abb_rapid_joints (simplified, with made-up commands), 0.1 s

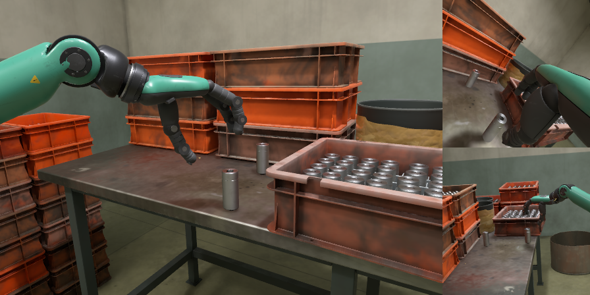R joints -6 -18 130 6 -48 -6, 552 94 157, 44 9 -89, 87 18 45, 84, tips 22 6 154, 30 110 155, 6 110 155. Camera 447 -495 289, 20 95 -24, 98 -22 -4
MoveAbsJ [-6.4,-18.0,130.0,6.3,-48.3,-6.3], v10, fine, tool0;
g_MoveTo 83.9;
Set_thumb [21.6,6.0,153.6];
Set_index [29.8,110.3,155.1];
Set_middle [5.9,110.4,154.5];

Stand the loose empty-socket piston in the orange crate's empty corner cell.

MoveAbsJ [-7.0,-16.2,129.2,5.2,-51.4,-5.4], v80, fine, tool0;
g_MoveTo 76.7;
Set_thumb [21.6,10.0,153.6];
Set_index [29.8,107.4,155.1];
Set_middle [5.9,105.4,154.5];
